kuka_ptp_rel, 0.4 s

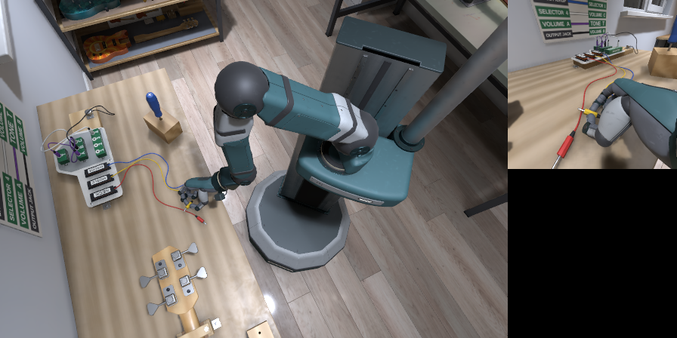R joints 61 49 138 -61 57, 315 -387 799, 66 -16 -73, -23 -97 0, 0, tips 17 35 106, 19 55 108, 6 45 63. Torso joints 620. Base. Camera 521 -112 1712, -41 -12 -90, -36 93 3

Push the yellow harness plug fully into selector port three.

PTP_REL {A1 0.61, A2 -3.24, A3 0.50, A4 2.78, A5 -0.65}
SET_thumb({thumb_x 0.7, thumb_y 7.3, thumb_z -3.8})
SET_index({index_x 0.8, index_y -5.9, index_z -4.4})
SET_middle({middle_x 0.0, middle_y -1.1, middle_z 1.0})
